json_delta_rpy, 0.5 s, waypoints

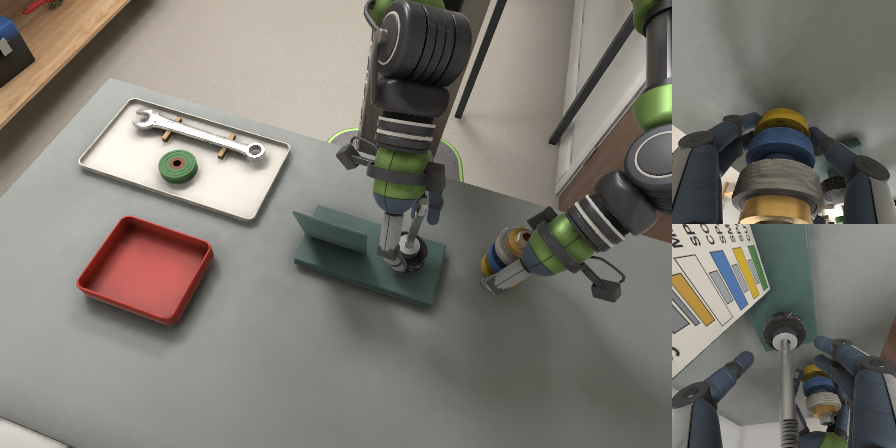R 615 -83 91, 12 27 -96, -91 42 0, 66, tips 0 -42 145, 12 41 147, -12 41 147. L 620 56 38, -19 -18 -97, 69 -72 0, 49, tips 0 33 145, 12 -33 146, -12 -34 147. Base. Camera 922 -186 596, -53 1 -85, -7 100 5

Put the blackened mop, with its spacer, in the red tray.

{"right": {"position": {"x": -2.0, "y": 0.4, "z": -33.1}, "rotation": {"roll": -0.7, "pitch": -0.1, "yaw": 0.0}, "thumb": {"thumb_x": 0.0, "thumb_y": -0.3, "thumb_z": 0.0}, "index": {"index_x": 0.0, "index_y": 0.0, "index_z": -0.3}, "middle": {"middle_x": 0.0, "middle_y": 0.0, "middle_z": -0.3}}, "left": {"position": {"x": 0.4, "y": -0.5, "z": 0.5}, "grip": 0.27, "thumb": {"thumb_x": 0.0, "thumb_y": -21.8, "thumb_z": -5.7}, "index": {"index_x": 0.0, "index_y": 16.1, "index_z": -3.4}, "middle": {"middle_x": 0.0, "middle_y": 17.3, "middle_z": -3.8}}, "base": {"forward": 0.1, "left": 0.0, "turn_left": 0.0}}
